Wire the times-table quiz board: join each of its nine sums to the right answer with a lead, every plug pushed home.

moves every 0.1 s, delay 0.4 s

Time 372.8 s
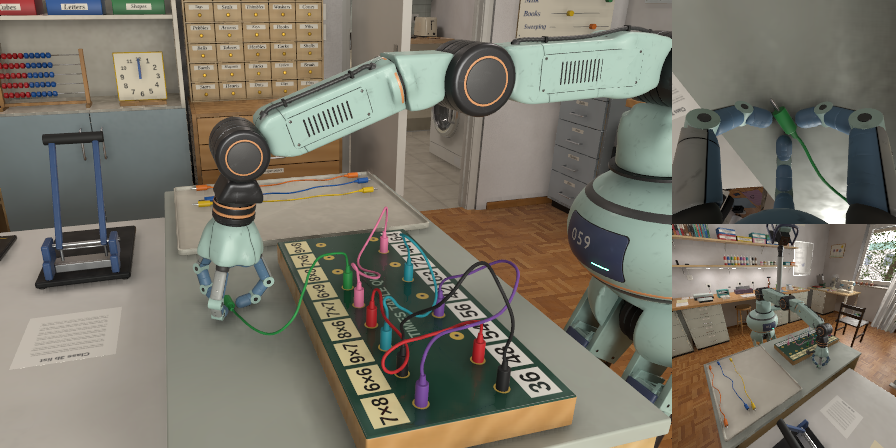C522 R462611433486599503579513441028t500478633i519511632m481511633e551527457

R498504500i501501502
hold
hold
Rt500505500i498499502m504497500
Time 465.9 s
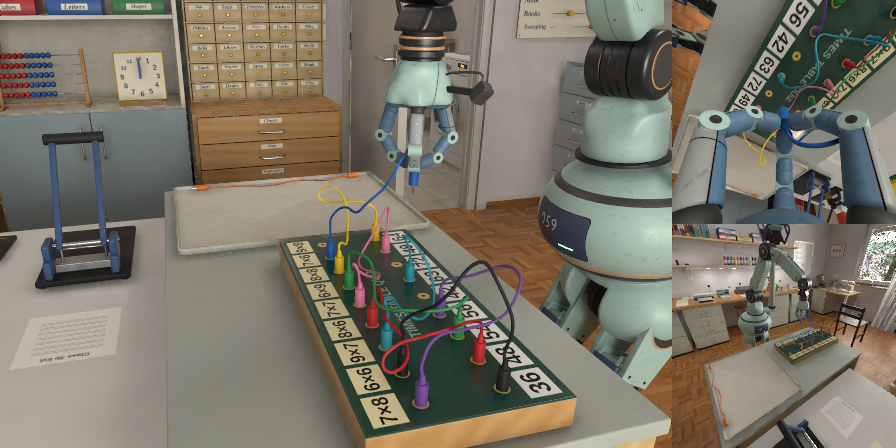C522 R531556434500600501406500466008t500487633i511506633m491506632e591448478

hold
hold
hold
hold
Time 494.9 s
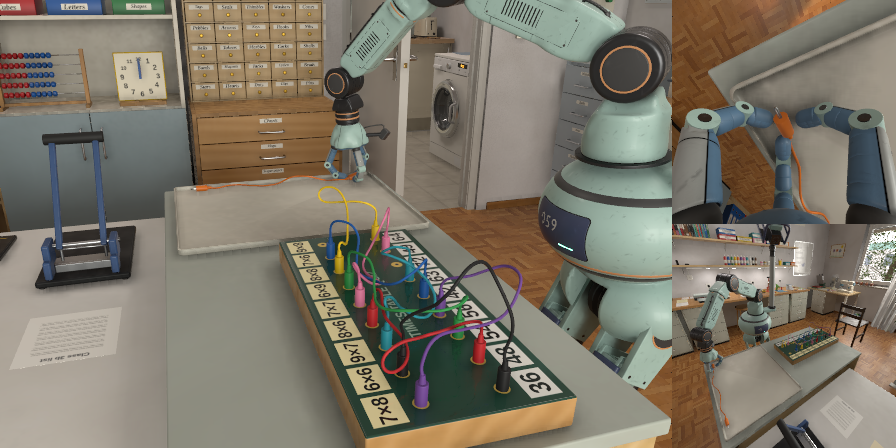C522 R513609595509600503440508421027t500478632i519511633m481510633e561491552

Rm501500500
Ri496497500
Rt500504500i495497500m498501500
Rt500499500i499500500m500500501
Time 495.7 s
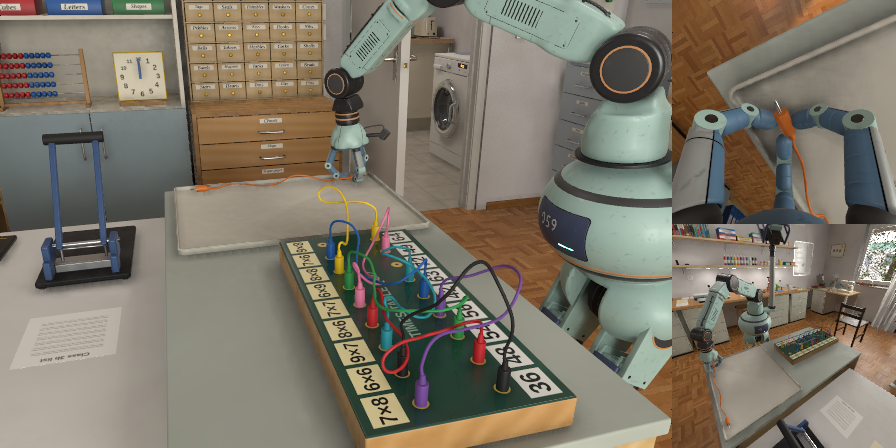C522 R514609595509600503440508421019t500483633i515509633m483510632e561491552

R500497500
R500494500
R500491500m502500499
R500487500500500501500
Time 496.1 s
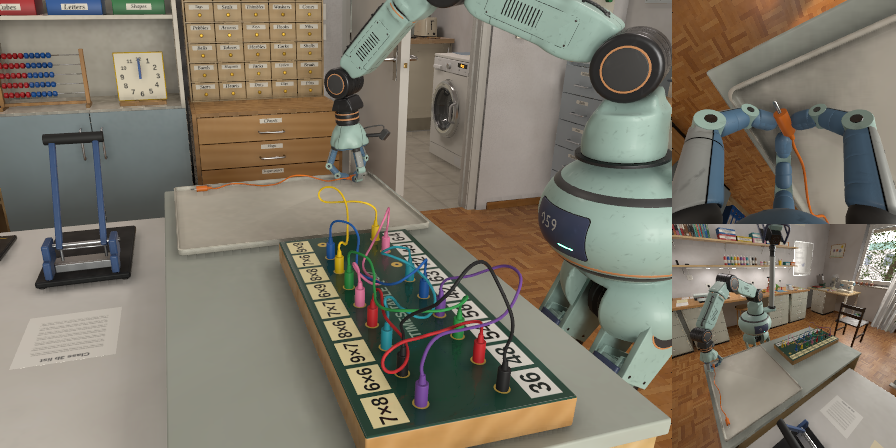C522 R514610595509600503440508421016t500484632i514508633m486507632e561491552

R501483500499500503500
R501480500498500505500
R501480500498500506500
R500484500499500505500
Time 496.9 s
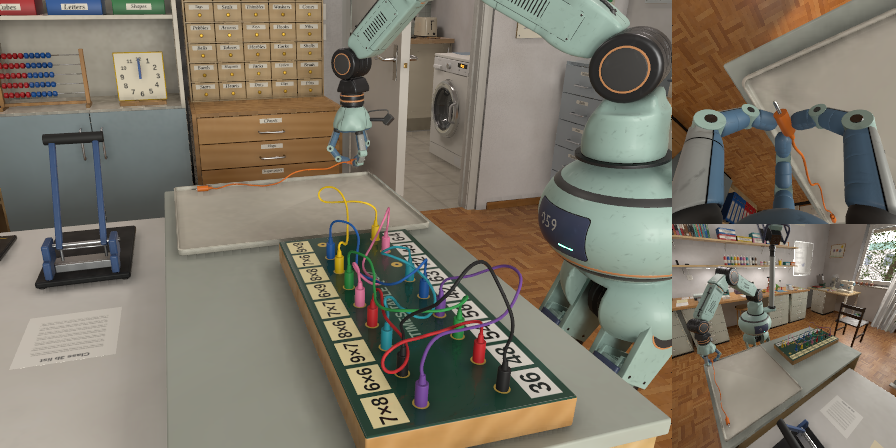C522 R513598595502600501439501421016t500484632i514508633m486507632e565482551

R496494497
R490487493
R482477488
R475467483500499501500
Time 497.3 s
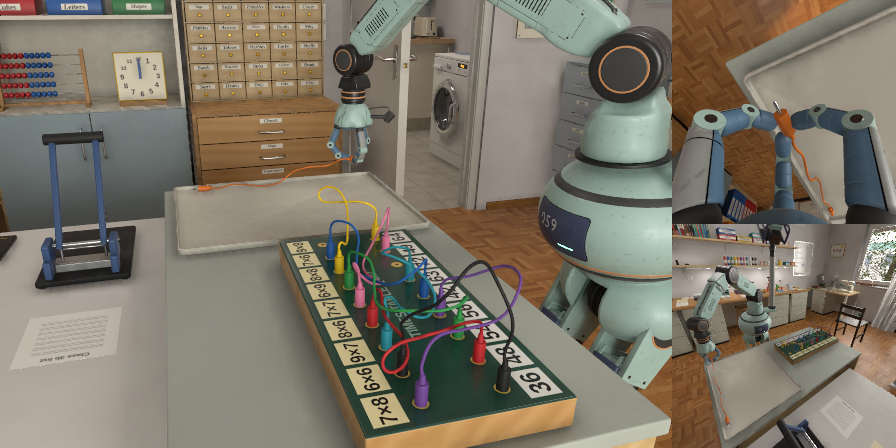C522 R513597595501600500439501421016t500484632i514508633m486507632e566480551

R468457478
R463450475500499500500
R461448474
R460447474499499500500
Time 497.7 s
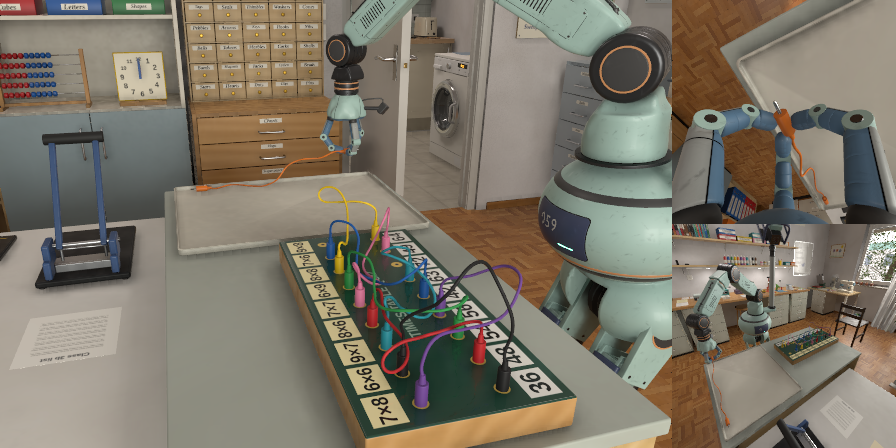C522 R509591592501600500439501421016t500484632i514508633m486507631e566478548

R459447473
R459447473500499501500
R460449470502499506500
R462452465504499512500
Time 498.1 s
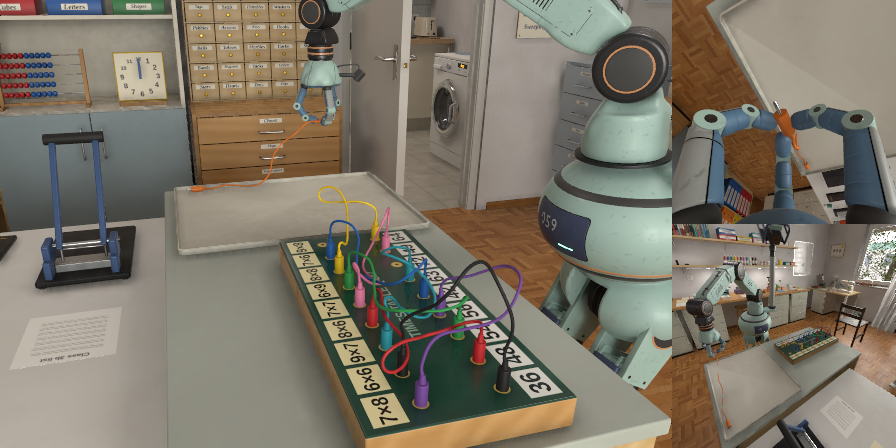C522 R492568580500600501441501419016t500484632i514508633m486507631e564475540

R466458456504499513500
R469467447502498512500
R472479440500498509500
R477488435499499505500
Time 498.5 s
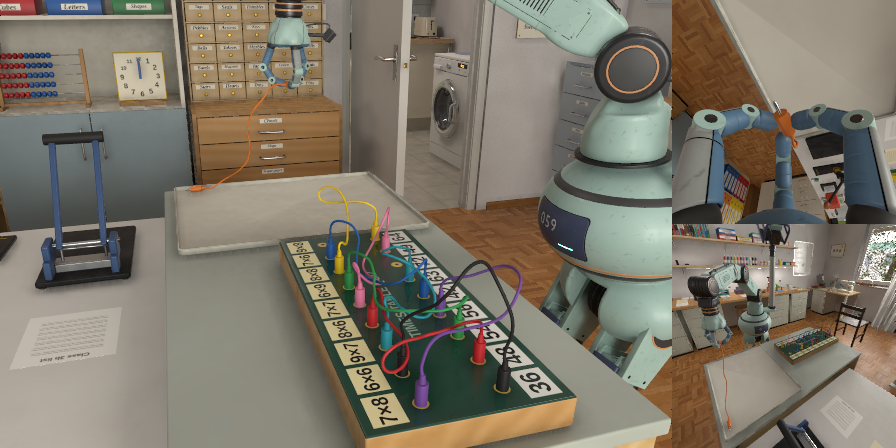C522 R474545567494600502442499418016t500484632i514508633m486507631e558479534

R484493432498499502500
R491495430497498501500
R500497431497498498500
R507498433497499496500
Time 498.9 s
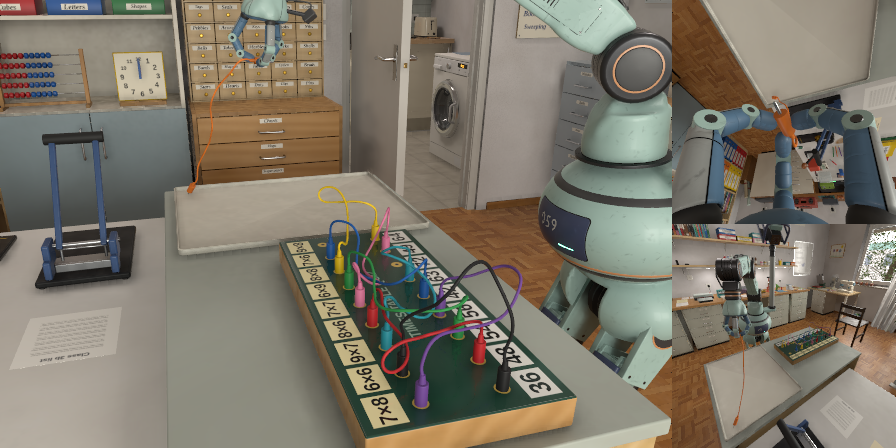C522 R461532543480598505444492417016t500484632i514508633m486507631e559472522

R511499435498499495500
R514500435498498494500
R515500435498498494500
R515500435498499495500
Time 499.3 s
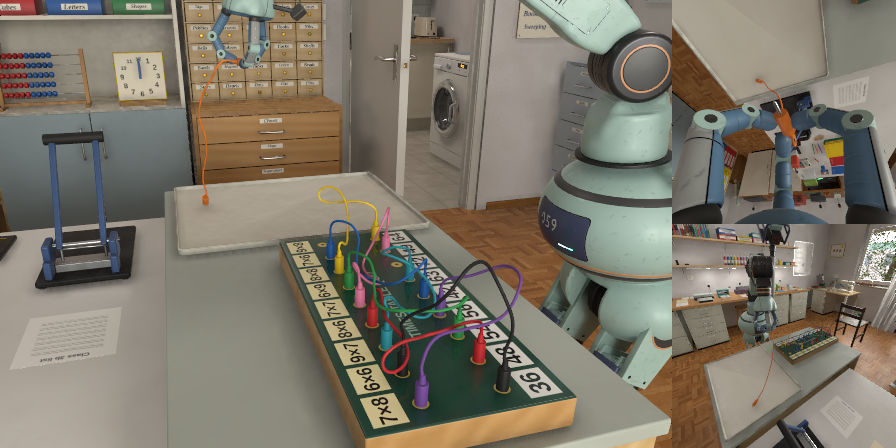C522 R458530516480598502446490416016t500484632i514508633m486507631e558471509

R515500434
R516500435499499499500
R516499435498498499500
R516501435498498500500
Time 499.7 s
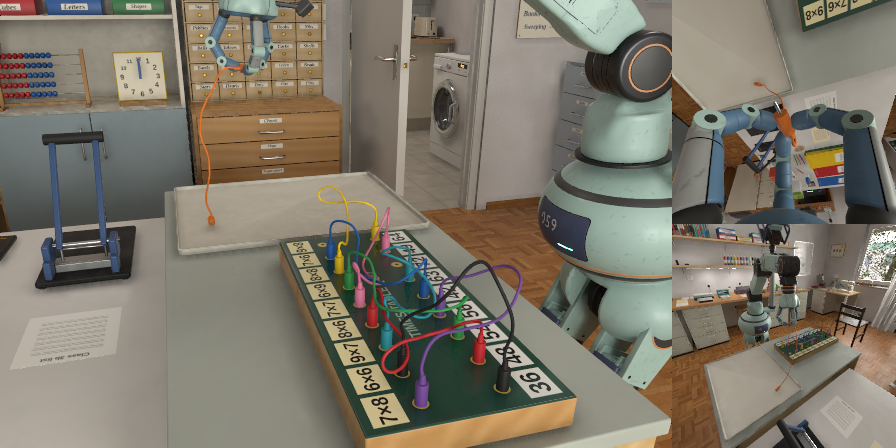C522 R465530487488599499447493415016t500484632i514508633m486507631e559471497

R514510439
R513522445499499499500
R507542466500499496500
R502559487501500494500
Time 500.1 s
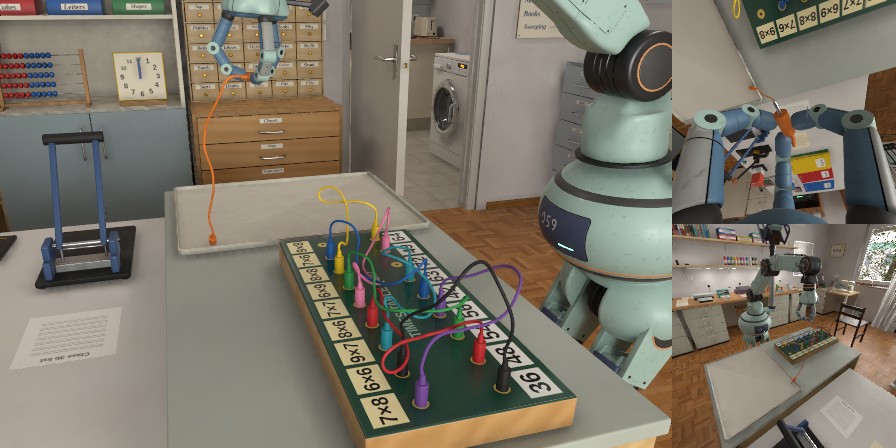C522 R472530458491600498448493415016t500484632i514508633m486507631e561471485

R499567497502500494500
R499568500501500496500
R500568500501500498500
R500567500
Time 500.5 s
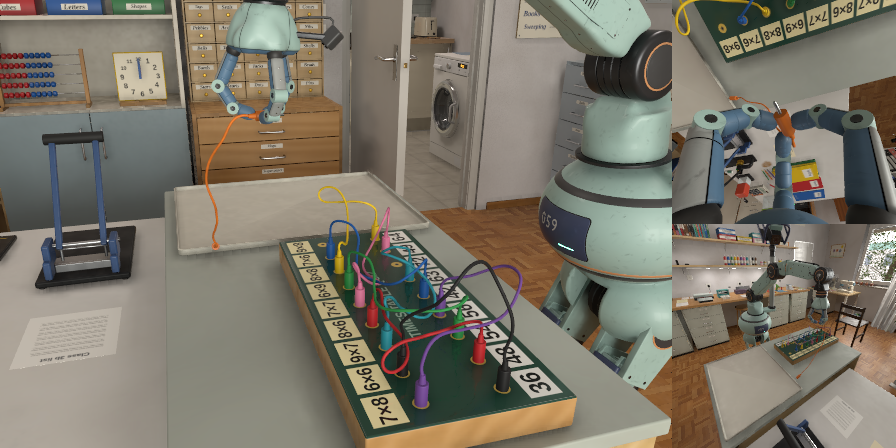C522 R478540436493600497449494414016t500484632i514508633m486507631e561476474

R500562500
R500556500499500500500
R500546500
R500537500
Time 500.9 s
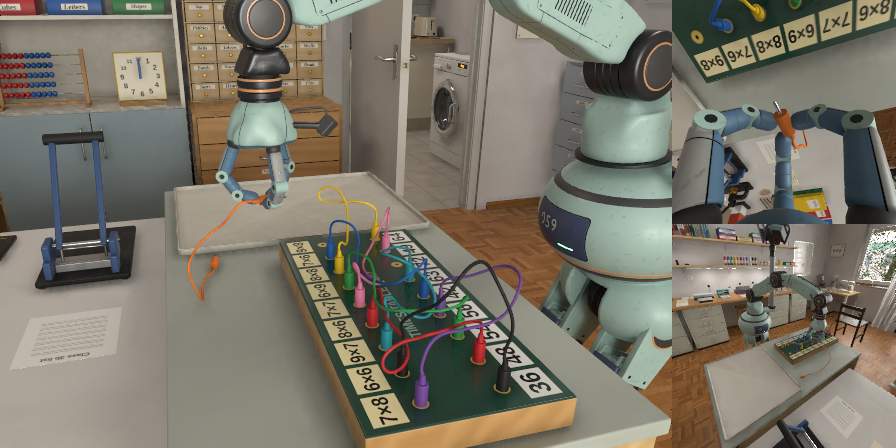C522 R478573436500600500449500414016t500484632i514508633m486507631e556488471

R500527500
R500520500
R499510500
hold
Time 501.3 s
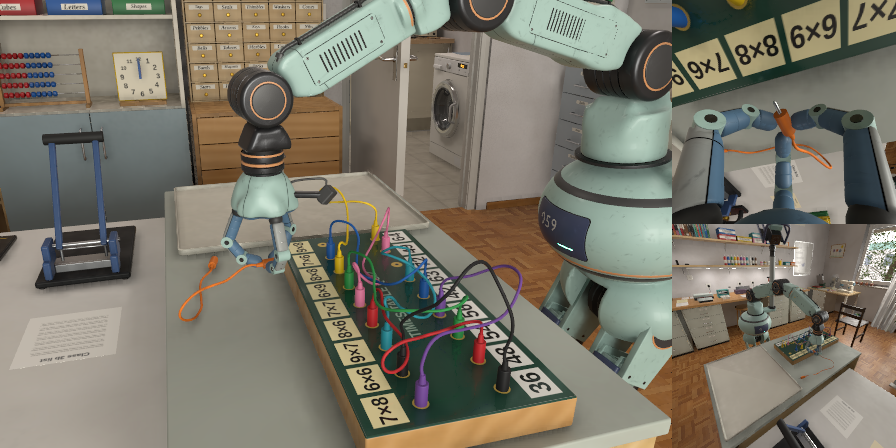C522 R478596436500600500449500414016t500484632i514508633m486507631e552499470

R500500500
hold
hold
hold
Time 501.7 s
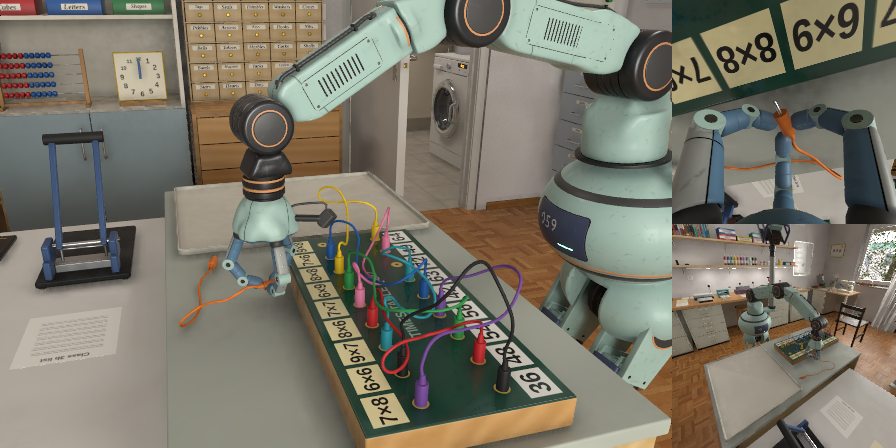C522 R478604436500600500449500414016t500484632i514508633m486507631e550504469

R503502501t500504498i493495496m504499498
R507504501t500505498i492495495m505498497
R507503501m506498497
R505500501i492495495
R505498501
R505495501
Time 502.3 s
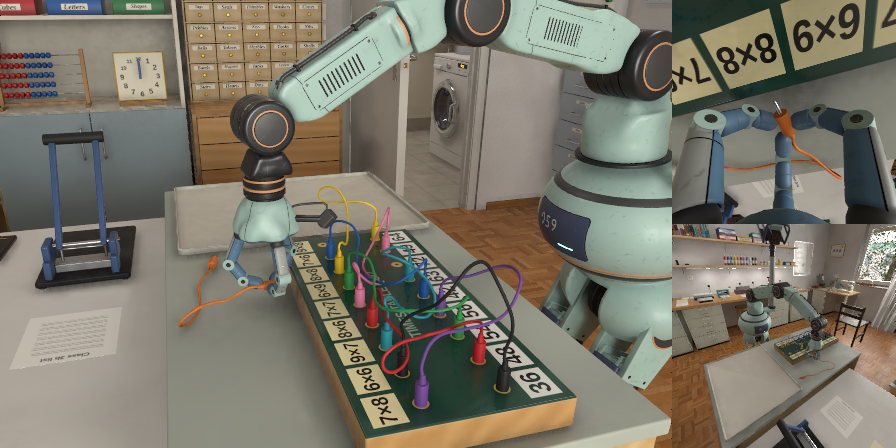C522 R478604436500600499449500414016t500484632i514508633m486507631e550504469

R504494500
R504493500
R504494501i492492494m506499497
R505494501
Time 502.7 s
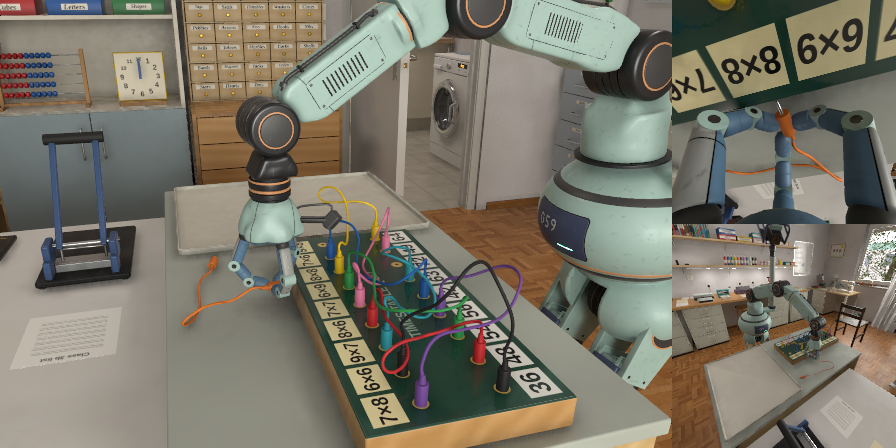C522 R480604436500600499449499414013t500487631i513509633m487506631e551501469

R507494502i493492494m506499498
R507494502m506499498
R508496502t500504497i493494495m506497497
R509497501
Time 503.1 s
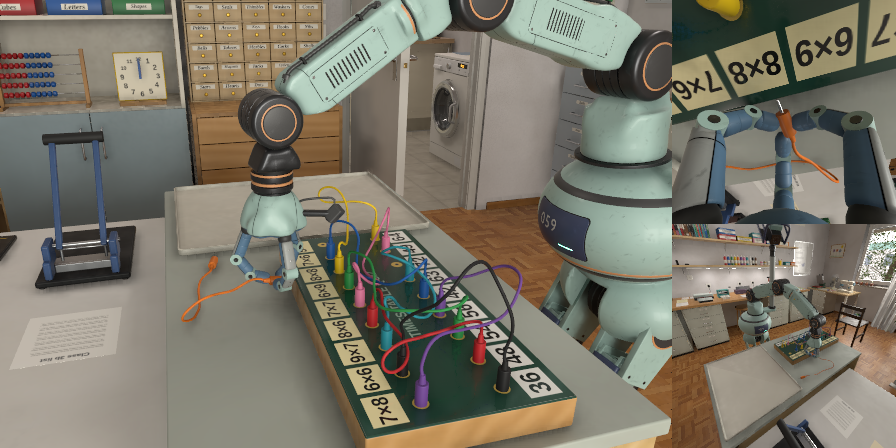C522 R481602436500600499449499414014t500486632i513510633m487507631e552498469

R507499501
Rt500502499i493496496m506498497
Rt500501500i496499499m504499499
hold
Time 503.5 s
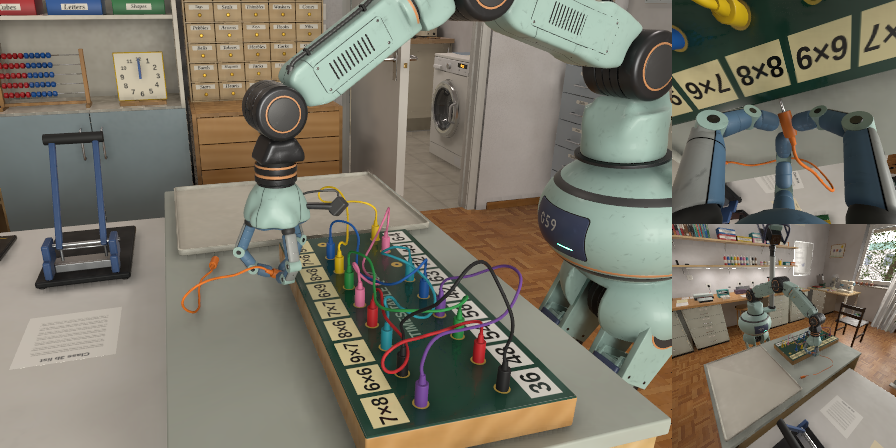C522 R482599437499600499449499414015t500486632i513510633m486507631e553495470

hold
Rm503498497
hold
R496500499t500502498i496498497m504497496
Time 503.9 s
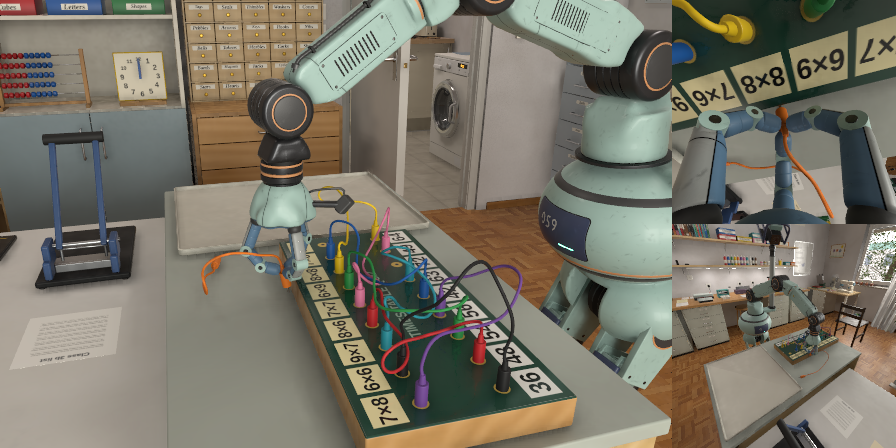C522 R484599437500600500449500414009t500488631i511505631m488506631e553493470

R488499497m504497497
R480494497
R475486500
R478477507t500503498
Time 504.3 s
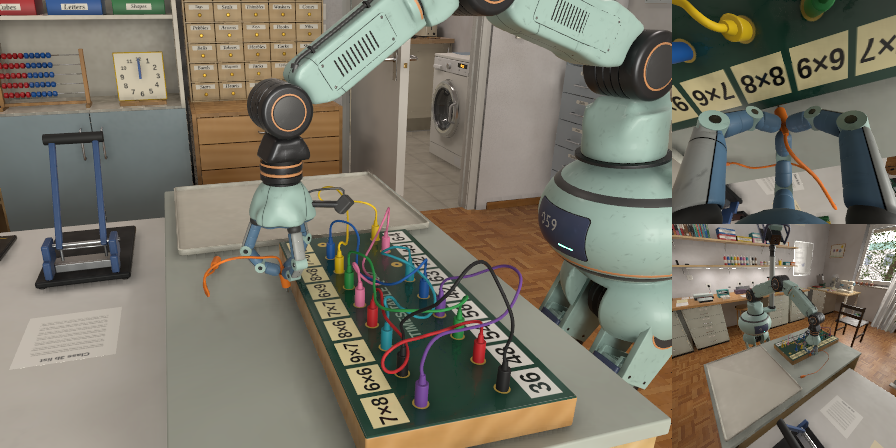C522 R484599437500600500449500414009t500488631i510506632m488506631e553493470

R486471519
R493473532
R496483541
R498493544501500500500m504497497
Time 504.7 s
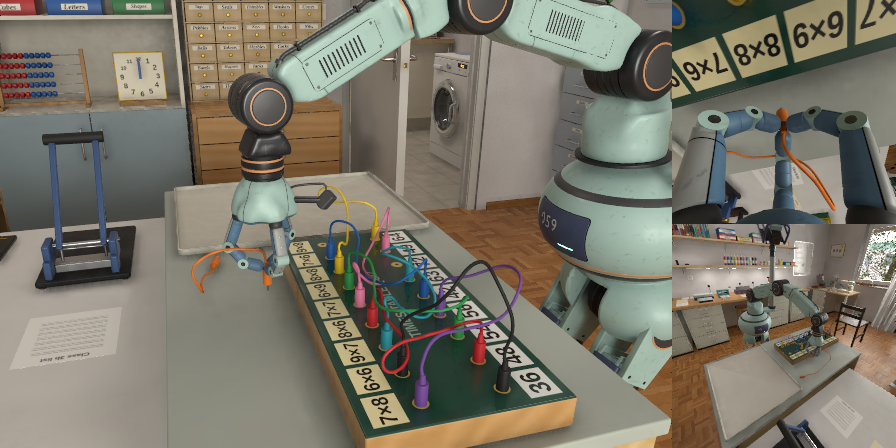C522 R478597436500600500449500414009t500487631i510506632m488506631e551501470

R504497542
R510498535t500504498i496497497m504496497
R514500525
R513501515
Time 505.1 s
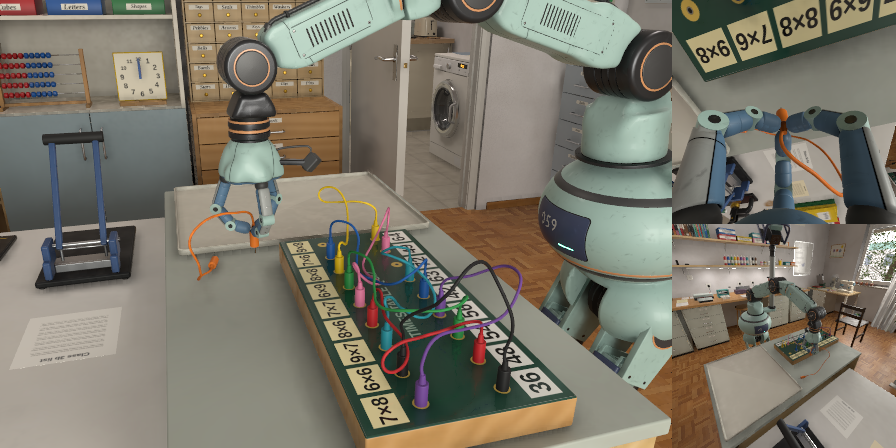C522 R472585449500600499449499414009t500487631i510506632m488506631e550495477

R507500506t500504497
hold
hold
hold
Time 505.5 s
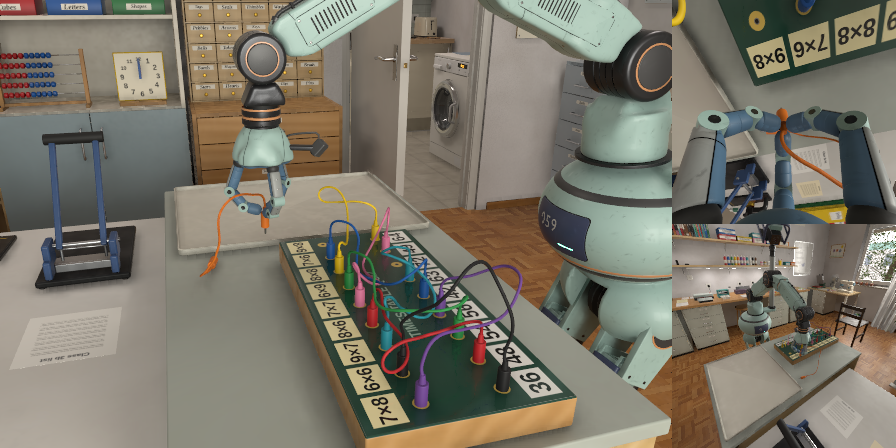C522 R475584464500600500449500414009t500487631i510506631m488505631e552485484

hold
R506501501
R514502503
R521502505
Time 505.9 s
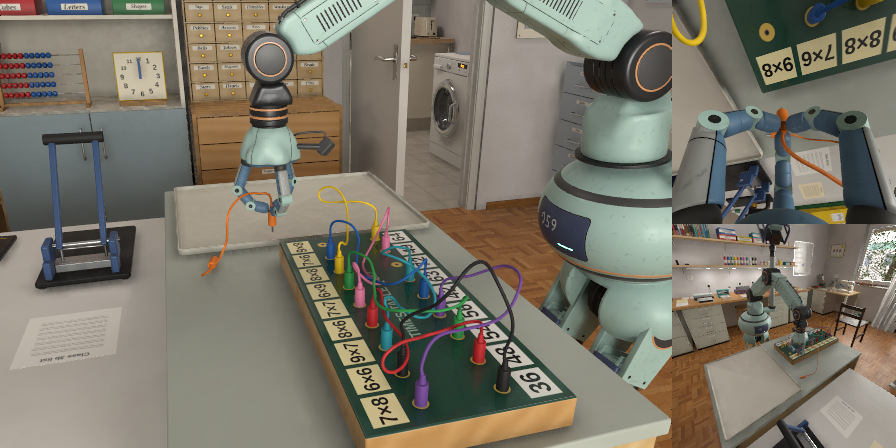C522 R477584466500600500449500414009t500487631i510506631m488505631e553483485

R524502506
R525502507
R525502506
R522502505
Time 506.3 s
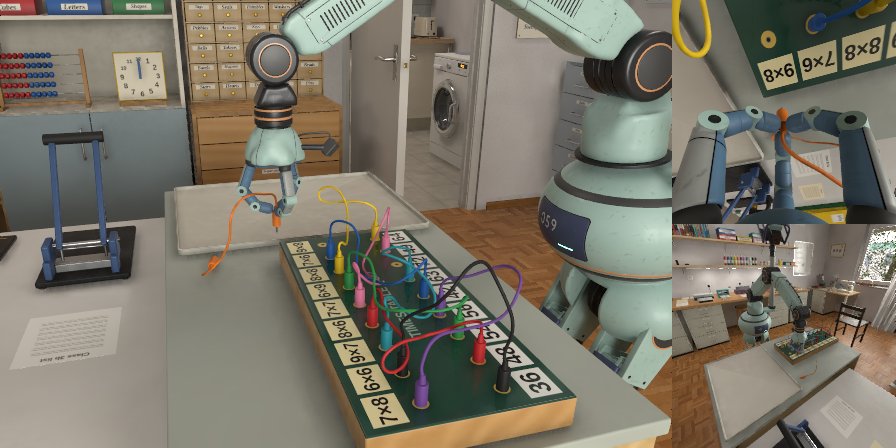C522 R480585466500600500449500414009t500487631i510506631m488505631e555480485

R516502504t500505498i493496496m507498497
R509501502
hold
R500500500t500505497i492495494m507496495
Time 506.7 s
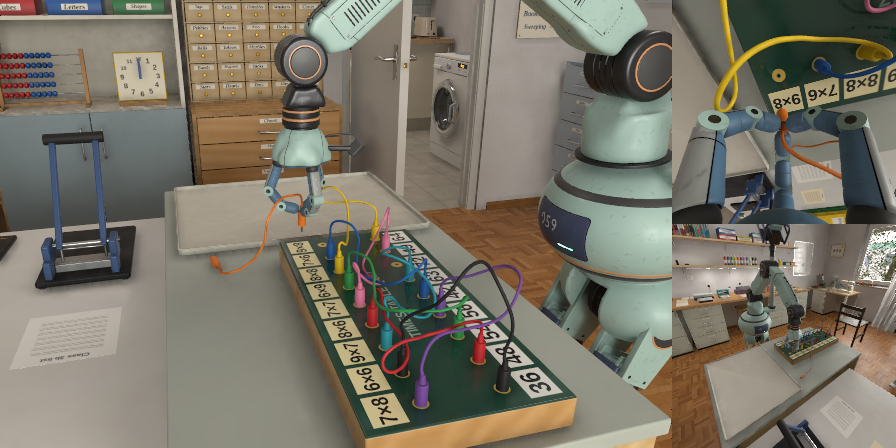C522 R490586469499600500449500414009t500487631i510506631m488505631e560472487

hold
hold
hold
R505503499t500506497i491495494m508496495
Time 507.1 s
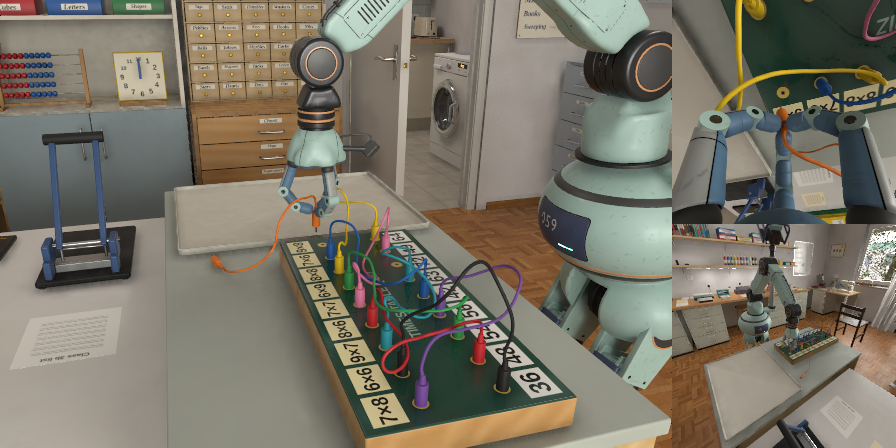C522 R495586470500600500449500414008t500488632i510506633m489506632e562469487

R510507498
R509508498i491495493
R504508498t500506496m509495494
R502506499
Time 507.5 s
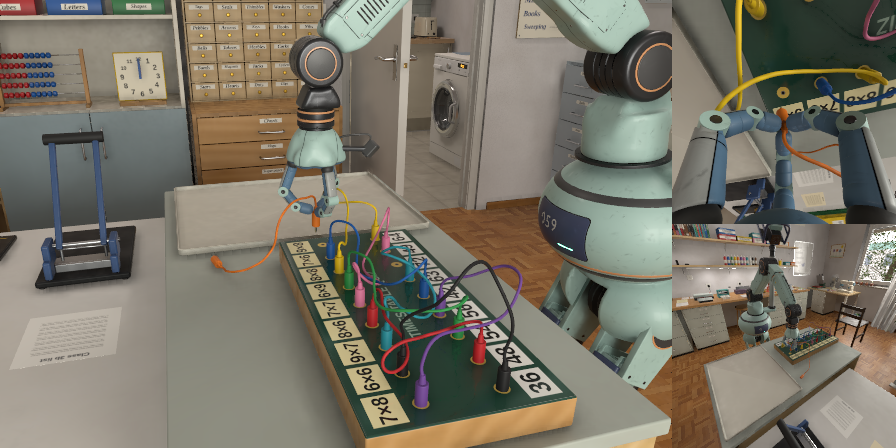C522 R495586470500600500449500414008t500488632i510506632m489506632e562469487

hold
hold
hold
hold
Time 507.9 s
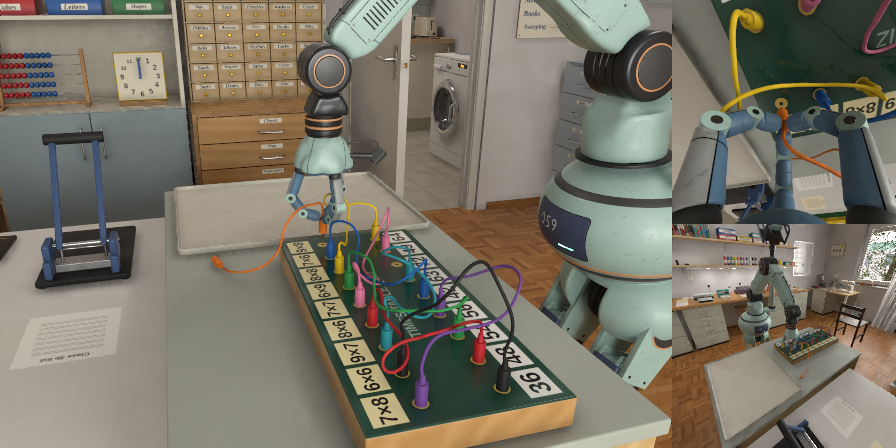C522 R498589470500600500449500414008t500488632i510506633m489506632e562469487

R499502500
R498503501
R499504501
R499504500
R499504500
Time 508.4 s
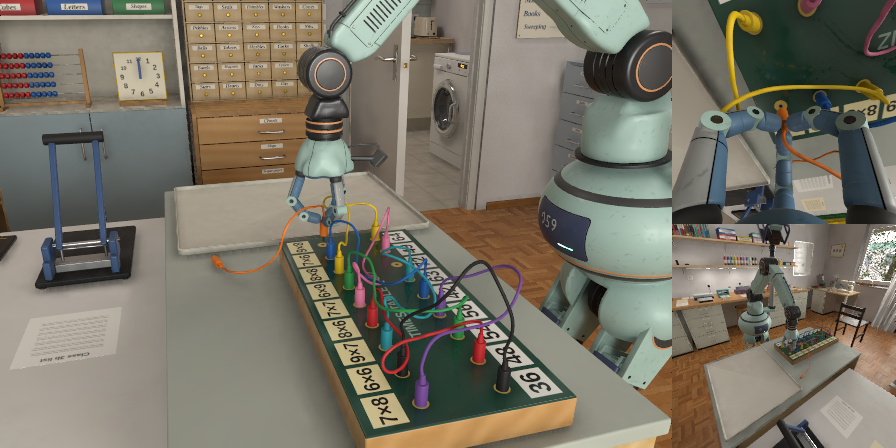C522 R498590470500600500449500414008t500488632i510506633m489506632e562469486

R500503501
R500503502
R500502503
R500502503
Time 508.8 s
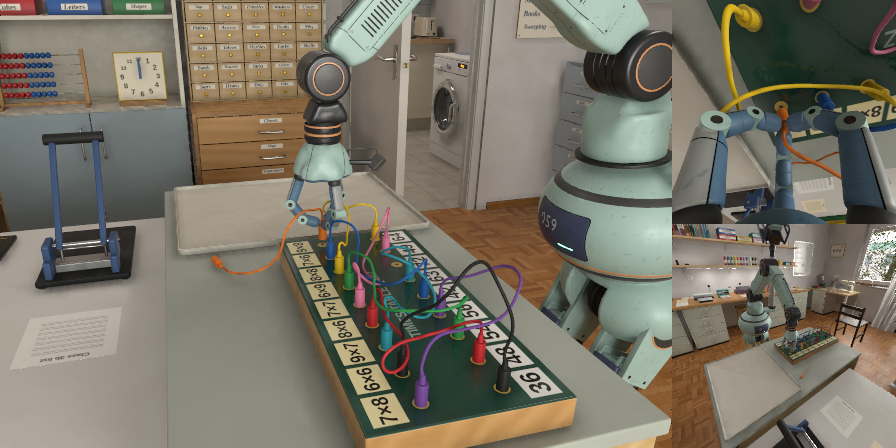C522 R498592470500600500449500414008t500488632i510506633m489506632e561470486

hold
hold
hold
hold
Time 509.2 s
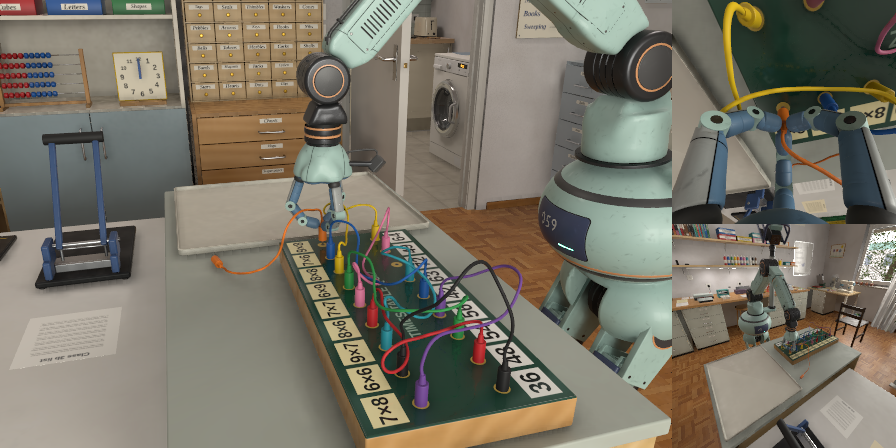C522 R498593471500600500449500414008t500488632i510506632m489506632e561471487

hold
hold
hold
hold
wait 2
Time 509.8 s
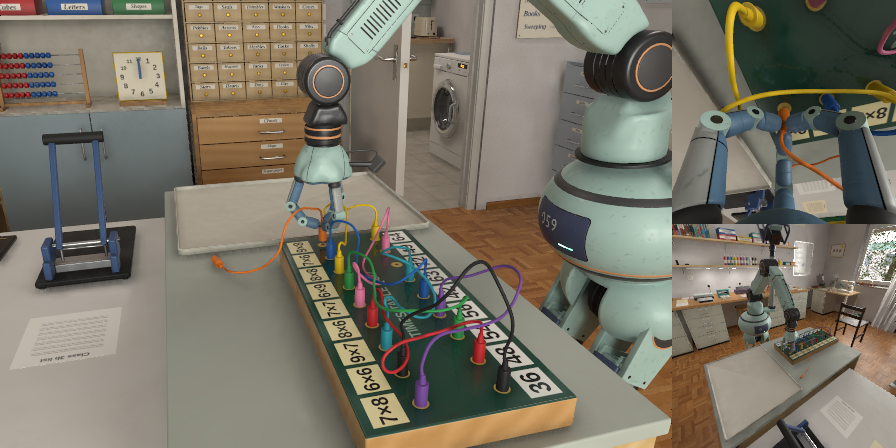C522 R498593471500600500449500414008t500488632i510506632m489506632e561471487

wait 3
R500503500t500509494i488493491m511494491
R500505500t500514490i481489484m518490484
R500507500t500518486i477486477m523487478
R500508500
R500509500
R500511500
R499512500i477486478
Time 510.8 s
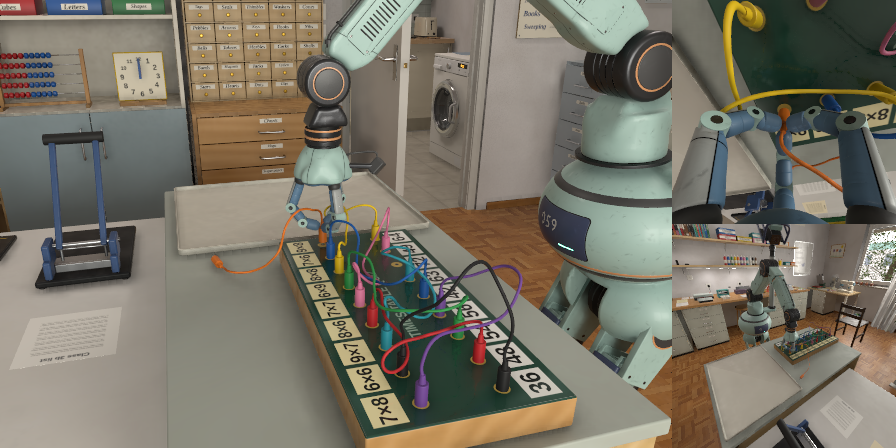C522 R498594471500600500449500414008t500488632i510506632m489506632e560471487

R499512500
Rt500518486i476486477m524486478
R499511500
R499508500
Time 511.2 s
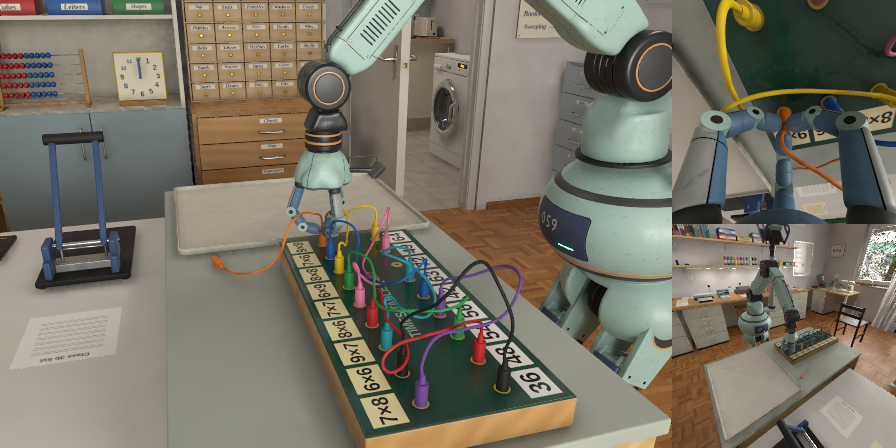C522 R498595471500600500449500414008t500488632i510506632m489507632e560472487

R499504500
R499501500
R499499501
hold
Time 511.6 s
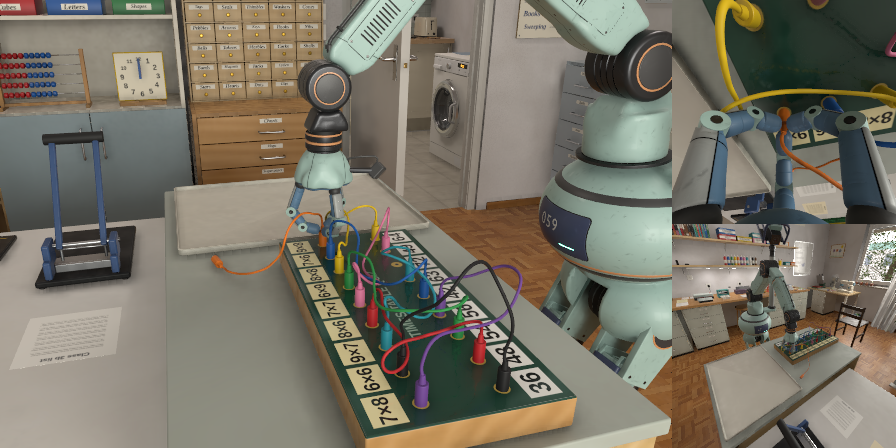C522 R498595471499600500449500414008t500488632i510506632m489507632e559473486

Rt500518486i477487478m523487478
Rt500516487i479487480m521488480
Rt500515488i480488482m520489482
Rt500514489i481489483m519489483
